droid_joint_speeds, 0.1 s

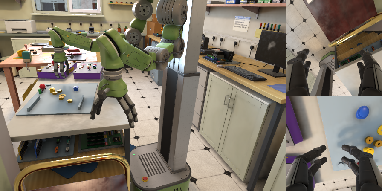R joints 8 21 38 50 126 140 50, 597 -269 79, -1 -1 -100, 36 93 -1, 40, tips 18 -28 146, 18 28 147, -18 28 146, -18 -28 147. L joints 38 -13 83 45 116 153 -140, 417 462 139, 0 0 -100, 79 -62 0, 126, tips 18 74 147, 18 -74 147, -18 -74 147, -18 74 147. Torso joints 748. Base. Camera 536 1050 494, -33 -85 -41, -94 34 3

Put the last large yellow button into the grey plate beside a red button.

[-0.40, 0.83, -0.80, -0.34, 0.38, -0.60, 0.91, 0.68, 0.000, 0.000, 0.000, 0.000, 0.000, 0.000, 0.000, 0.000, 0.000, 0.000, 0.000, 0.000, 0.00, 0.00, 0.00, 0.00, 0.00, 0.00, 0.00, 0.00, 0.000, 0.000, 0.000, 0.000, 0.000, 0.000, 0.000, 0.000, 0.000, 0.000, 0.000, 0.000, 0.000, 0.000, 0.000, 0.00]
